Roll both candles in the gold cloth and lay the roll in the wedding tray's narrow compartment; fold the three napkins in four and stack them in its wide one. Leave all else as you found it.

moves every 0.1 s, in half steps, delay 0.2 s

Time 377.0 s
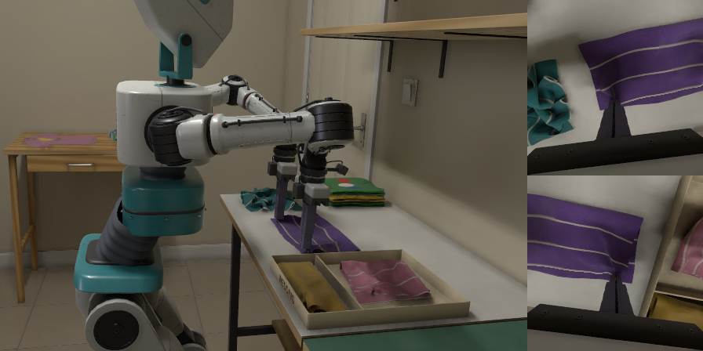C513 R527624571497600499527500404002e528535500 L513624630497600499521500402002e474535689

R493510499500500496500 L496510500500500496500
R496506500501500497500 L497506499501500497500
hold
hold
hold
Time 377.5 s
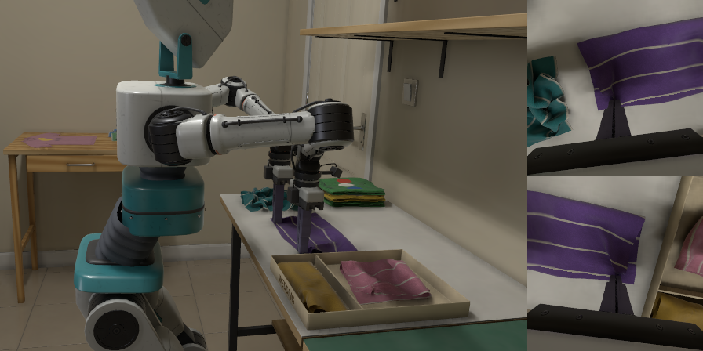C513 R526627571500600500527500404002e528535500 L512627630500600500522500402002e473536690

hold
L500502500
L500504500
hold
R501502497500500500510 L498502501500500500510
R502502495500500500506 L497498503500500500506
R501500493500500500508 L498498505500500500509
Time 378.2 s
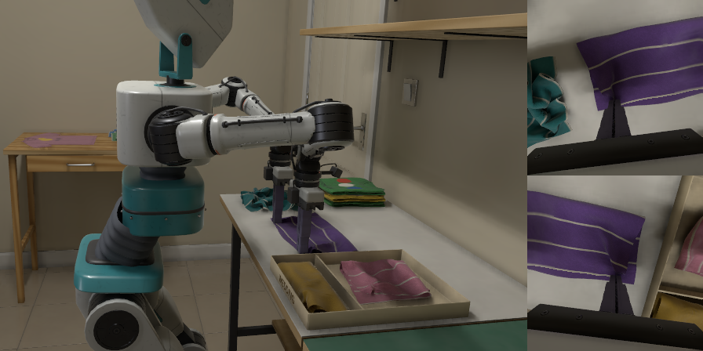C513 R526627571500600500527500404002e528535500 L512627630500600500521500402002e473537690

R501500493 L499500507
R501500493500500500512 L499502507500500500514
R501502493 L498502505
R501502493500500500512 L498502505500500500505
R501502493 L499504507
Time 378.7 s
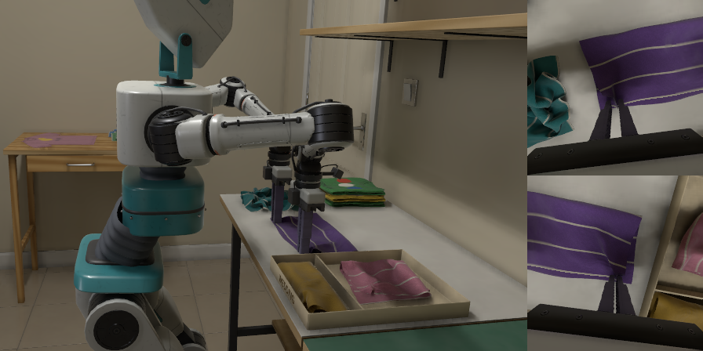C513 R526627569500600500527500404008e528535498 L511627631500600500522500402016e472537691

R501502493500500500505 L499504507500500500506
R501504493 L499502507
R502504495500500500504 L499502507500500500505
R502504495 L499502507
R500502496 L500502504
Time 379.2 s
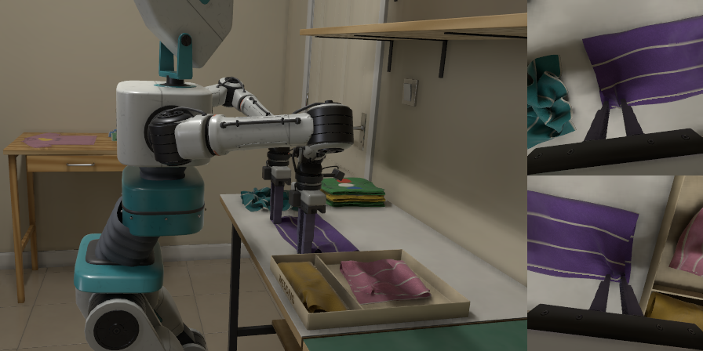C513 R527628567500600500527500404026e527535496 L511628633500600500522500402032e470537692

R500502496
L501504502
hold
R500504500
hold
hold
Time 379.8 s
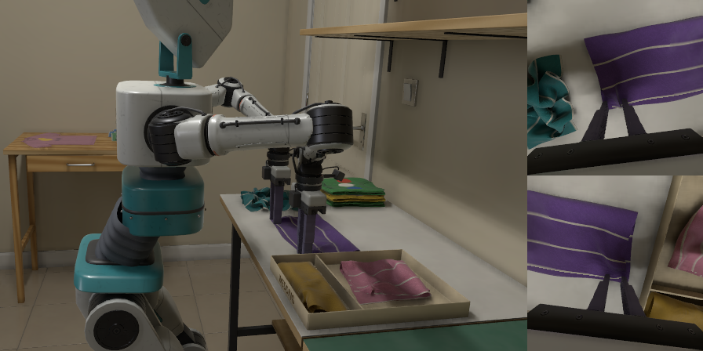C513 R527628566500600500527500404026e527536495 L511628633500600499522499402032e470537692

hold
R499470498498500501503 L503470503503500501500
R496442500498500501505 L511442504
R493448509502502495500 L530446498503500501503
R489474520504502489503 L550472494501500502504
R489486524503502488500 L563484490
R490488526503502486503 L564486492500500500506
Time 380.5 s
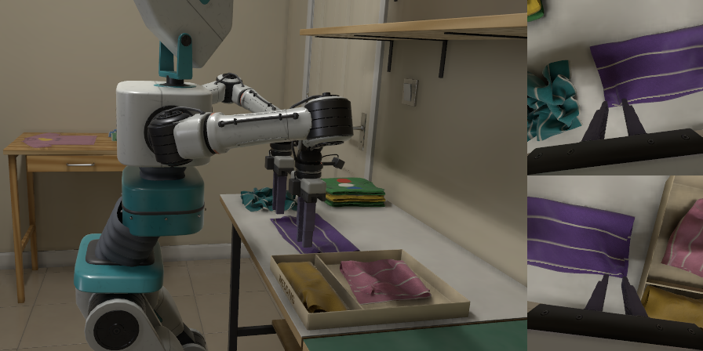C513 R526619567501600500526500403031e526531495 L514619634500600501522501402032e470534691

R489488524503502486500 L562484493e532492469
R489488524503502488503 L560484493e528492470
R491486524503502488500 L562484493e530494468
R490488526503502486500 L562486488
R489496540504502485500 L557494471
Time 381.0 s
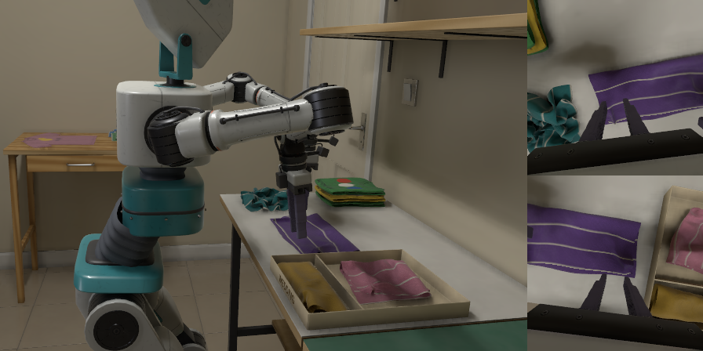C513 R523616574515599503524499403040e527527502 L532615632499600501522501402038e481532681

R491502554504502485500 L553504451499500498503
R492504562504502485500e498492575 L551508443
R492506562505502487500 L549508442
R493508555503502492500 L535512445
R494510546 L522514451501500497503
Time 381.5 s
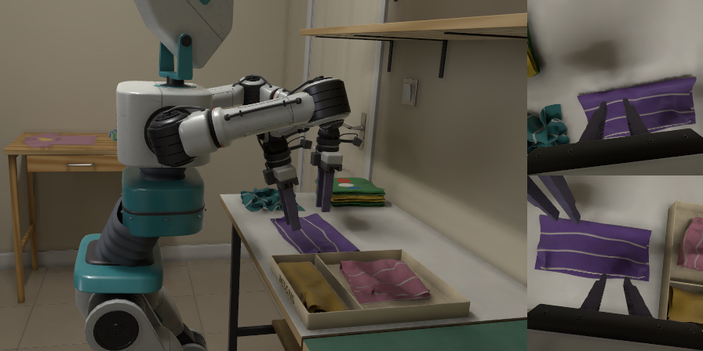C513 R520615587529595506522499402040e526524520 L547614621499600500522501402038e492535666

R497510543 L517516453
R498508540 L514514457e515502463
R498506525 L509508474
R498502510 L503502492
hold
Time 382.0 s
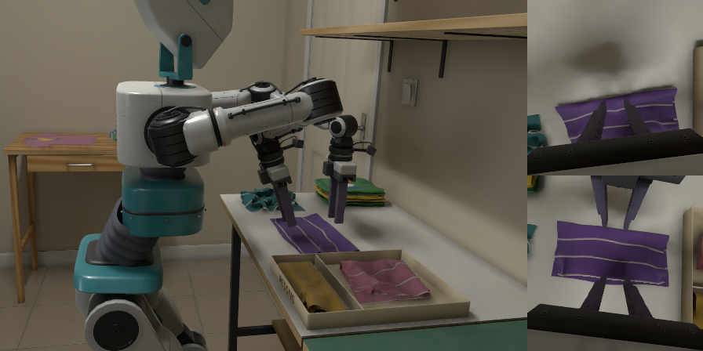C513 R519617599531595506521499402040e525527531 L553618608500600501521501402041e497537655

hold
hold
hold
R499512498500496500500 L499516503498498501500
R498524496500494500500 L498534505498494501500
R498530494501492497500 L497542508498492501500
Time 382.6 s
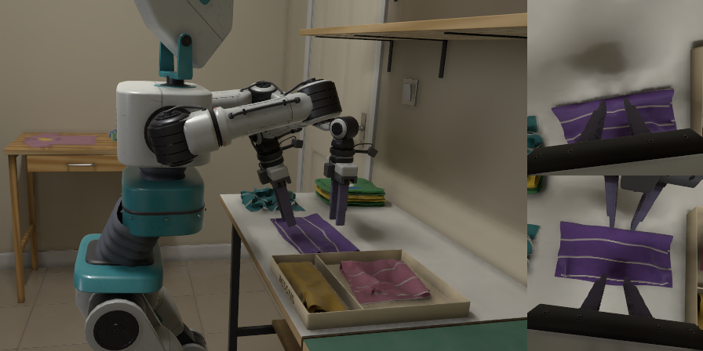C513 R519617600531595507521500402040e525527531 L553618608500600501522501402041e497537656

R496528495501494497500 L497538508
R497518497500496500500 L497522503500496500500
L498508501500498500497
L502502499500500500496
L500500500500500500509
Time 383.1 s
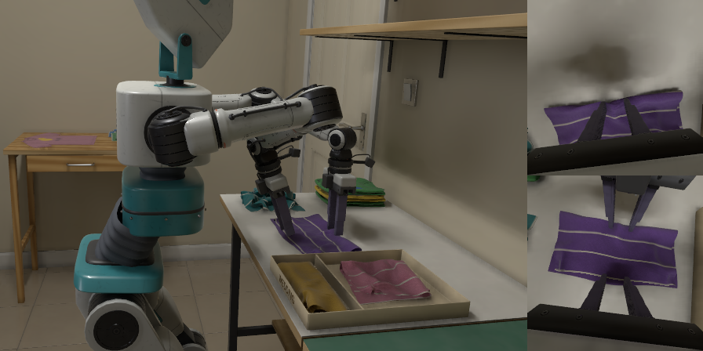C513 R518624599532594509527500404040e526530531 L552626609500600500527500404041e497542657

hold
hold
hold
hold
hold
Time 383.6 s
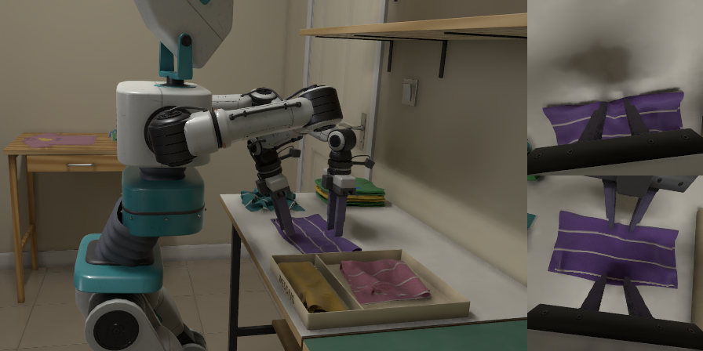C513 R518624599532595509527500404040e526530530 L552627609500600500527500404040e497542657

hold
L502502499
L502506499
L500506500
L498506501
L500506500
L500508500
L500508500
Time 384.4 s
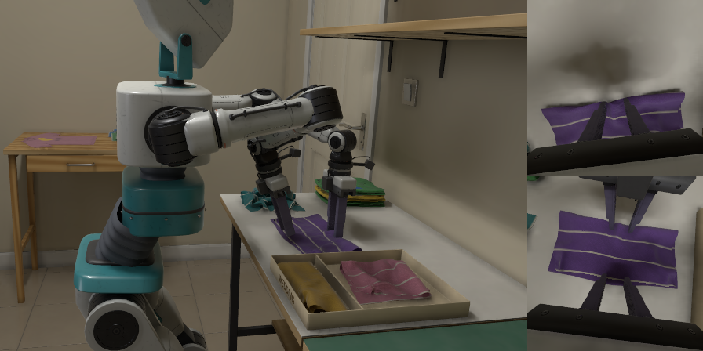C513 R518624599532594509527500404040e526530530 L552628609500600500527500404040e497543657

R500500500 L500508500500500500494
hold
hold
L500506500
hold
hold
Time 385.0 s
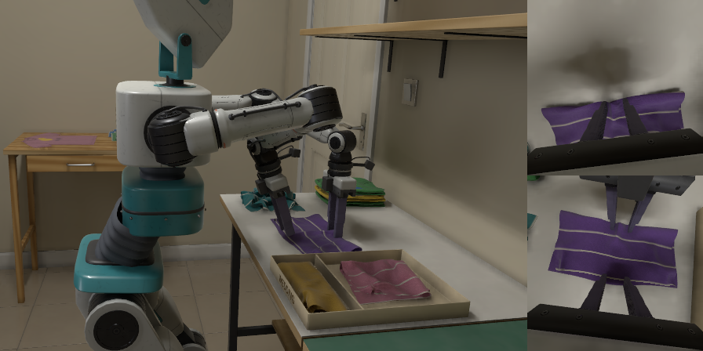C513 R518624599532594509527500404040e526530530 L553628609500600500527500404035e497543657

L498506501500500500495
hold
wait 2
L500506500498500501495
hold
L500508500
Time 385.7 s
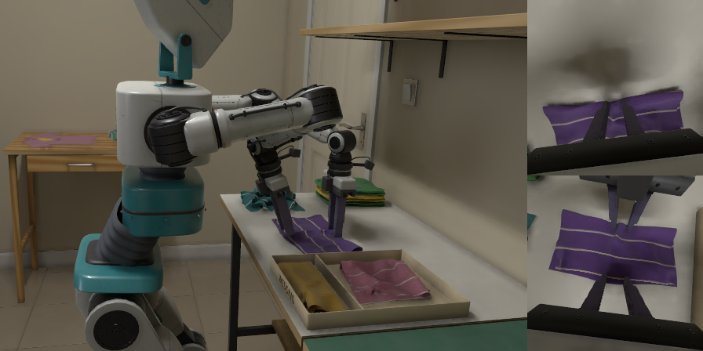C513 R518624599532594509527500404040e526530530 L553628609500600500527500404030e497543657

hold
L500508500500500500494
hold
hold
L500506500
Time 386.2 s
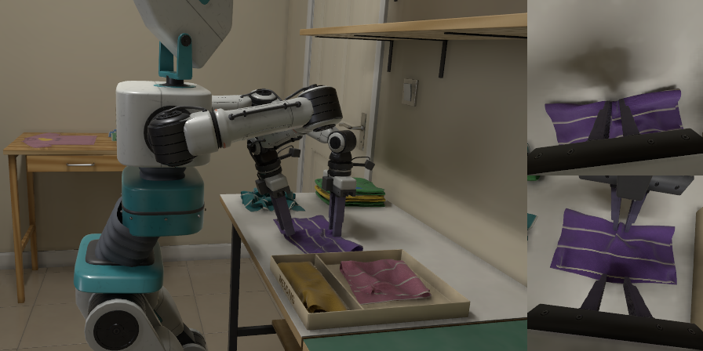C513 R518624599532594509527500404040e526530530 L553628609500600500527500404020e497543657

L500506500500500500495
hold
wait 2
L500508500500500500495
hold
hold
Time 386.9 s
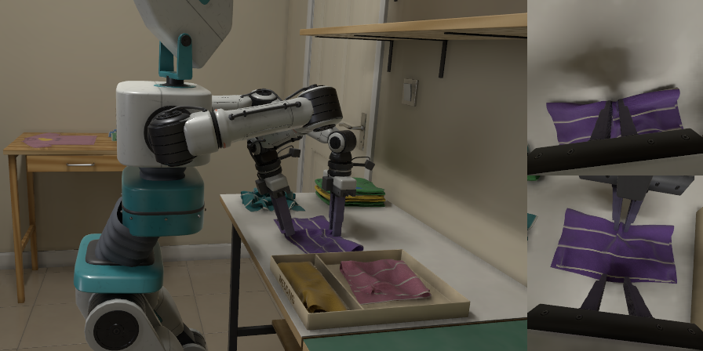C513 R518624599532594509527500404040e526530530 L553628609500600500527500404015e497543657

hold
L498506501500500500496
hold
L500508500
hold
L498508501500500500495
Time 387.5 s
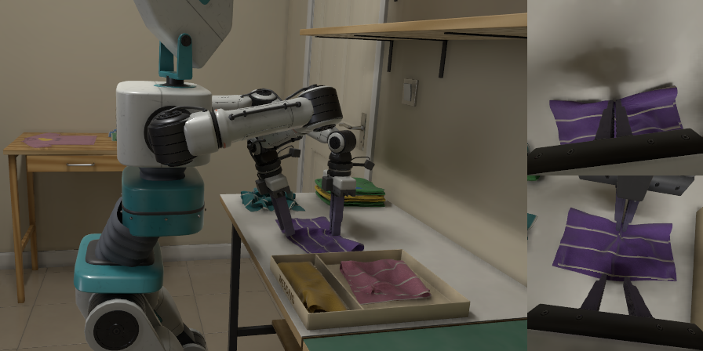C513 R518624599532594509527500404040e526530530 L553628609500600500527500404005e497543657

hold
hold
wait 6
R500504500 L500504500
R500506500
R500508500 L499502498
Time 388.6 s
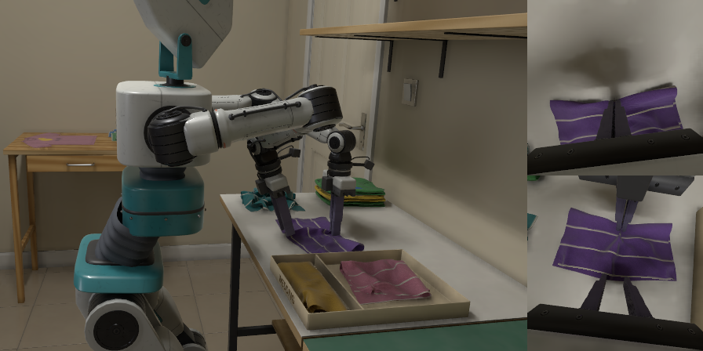C513 R518624599532594509527500404040e526530530 L553628609500600500527500404003e497543657

R500508500
R500506500
R500504500 L500500500
hold
hold
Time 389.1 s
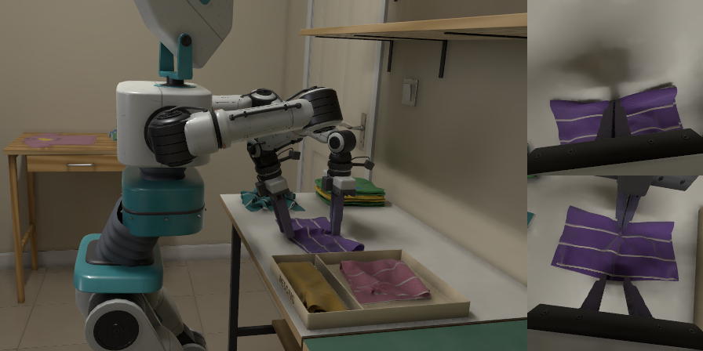C513 R518625599532595509527500404040e526531531 L553628609500600500527500404003e497543657

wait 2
R510498502
R518496505
R515502504 L500502500
R505510502
R500510500
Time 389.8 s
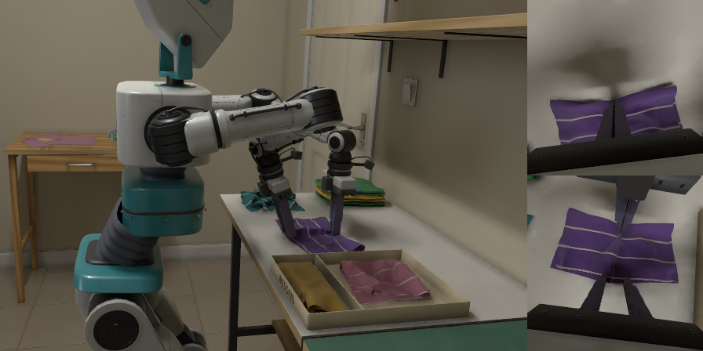C513 R520625600532594509527500404040e526531530 L553628609500600500527500404003e497543657

hold
hold
hold
R501502502
R503504501
R503506501
